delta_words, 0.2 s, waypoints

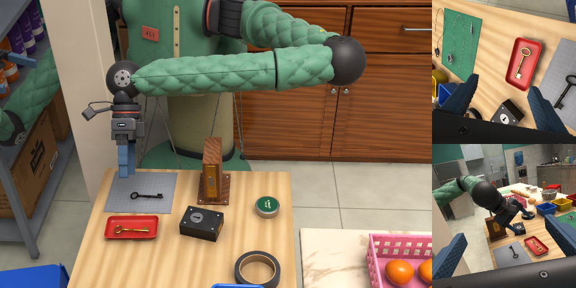R -482 671 1076, 94 8 -34, -33 -3 -94, 110. L -228 840 925, -1 80 -60, 1 60 80, 70. Camera 991, -2 64 77, 100 3 0

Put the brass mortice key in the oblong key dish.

R right 0 L up 6 away 1 tipaway 0
